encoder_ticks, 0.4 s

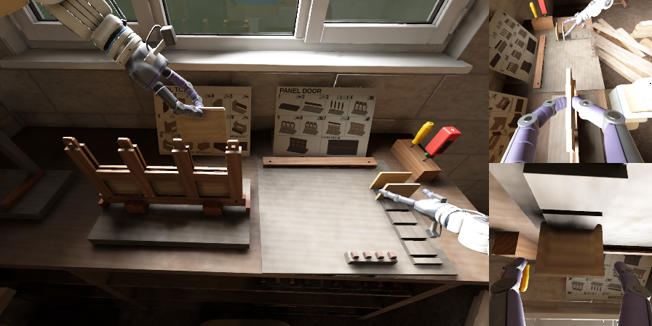R joints 45 67 -97 71 22 -6 1, 510 -545 96, 86 -1 -51, 1 100 0, 126, tips 0 -74 146, 0 74 146. L joints 113 24 -96 65 -67 45 146, 490 98 426, 1 -65 -76, -100 2 -3, 1, tips 0 8 145, 0 -10 145. Torso joints 617. Base. Head 0 46. Camera 97 -2 667, 69 0 -72, 0 -100 0
2564,2806,940,2860,2293,1984,2060,126,0,-74,146,0,74,146,3333,2319,952,2787,1291,2560,3705,1,0,8,145,0,-10,145,617,0,0,2048,2047,2569

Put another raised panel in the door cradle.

2555,2744,950,2762,2288,2014,2076,126,0,-75,146,0,73,147,3287,2338,971,2823,1311,2515,3708,0,0,-21,126,0,32,114,617,0,0,2048,2047,2569
